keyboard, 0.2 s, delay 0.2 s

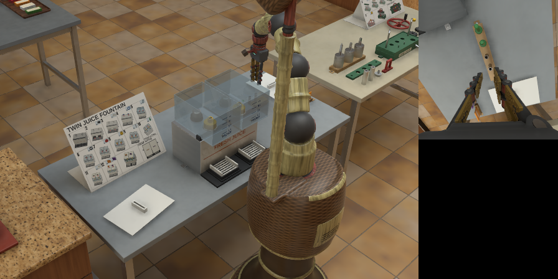R 255 1438 2389, 0 100 -1, -44 1 90, 29. Base. Camera 1616, 1 61 79, 100 -1 0

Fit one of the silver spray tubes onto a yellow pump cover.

> f8 s1
